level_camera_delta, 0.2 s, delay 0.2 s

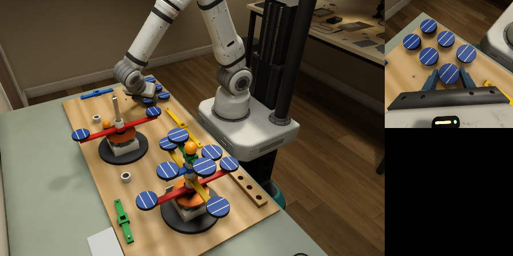R -173 628 962, 15 81 57, 97 0 -26, 52. Camera 1508, 0 63 78, 100 0 0

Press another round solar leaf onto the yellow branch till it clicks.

R500495499500500500486
